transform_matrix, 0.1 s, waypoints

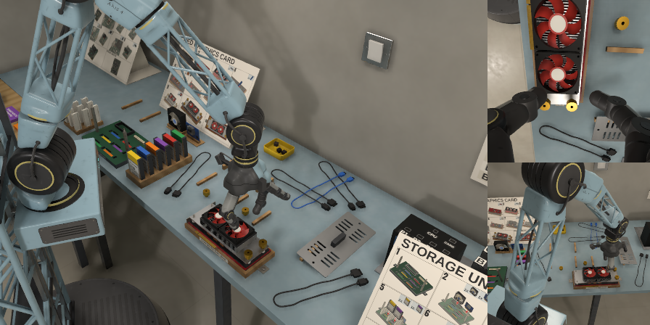R 536 -188 129, 1 -1 -100, 89 45 0, 56, tips 0 -41 176, 30 125 157, 0 38 178, -30 122 159. Base. Camera 275 -1038 983, 23 76 -61, 96 -28 0
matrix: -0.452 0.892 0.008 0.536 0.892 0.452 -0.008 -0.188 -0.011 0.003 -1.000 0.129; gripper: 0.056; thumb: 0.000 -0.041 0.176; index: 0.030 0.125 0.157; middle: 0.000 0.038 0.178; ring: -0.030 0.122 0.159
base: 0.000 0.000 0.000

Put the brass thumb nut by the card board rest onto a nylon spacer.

matrix: -0.453 0.892 0.003 0.525 0.892 0.453 -0.004 -0.137 -0.005 0.000 -1.000 0.136; gripper: 0.039; thumb: 0.000 -0.032 0.176; middle: 0.000 0.032 0.178; ring: -0.030 0.124 0.157
